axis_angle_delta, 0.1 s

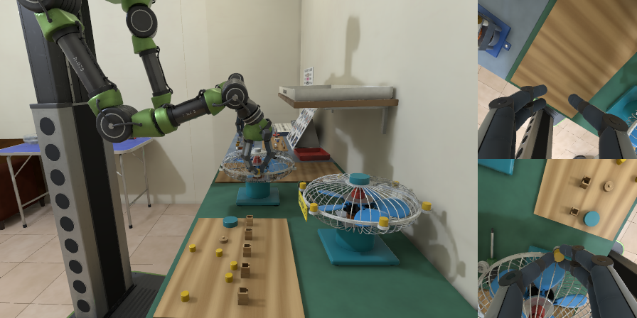R 608 -86 155, -1 -4 -100, -83 -56 3, 5, tips 0 -12 145, 12 12 147, -12 8 146. L 466 361 183, 0 0 -100, 65 -76 0, 32, tips 0 25 145, 12 -24 146, -12 -24 146. Base. Camera 764 -911 407, -24 94 -25, 97 24 -3

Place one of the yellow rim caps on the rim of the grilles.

right position: 0.0 0.0 0.0; gripper: 0.8; thumb: 0.0 -0.2 0.0; index: 0.0 0.3 0.0; middle: 0.0 0.3 0.0
left position: 0.0 0.0 0.0; gripper: 3.2; thumb: 0.0 0.0 0.0; index: 0.0 0.0 0.0; middle: 0.0 0.0 0.0
base: 0.0 0.0 0.0
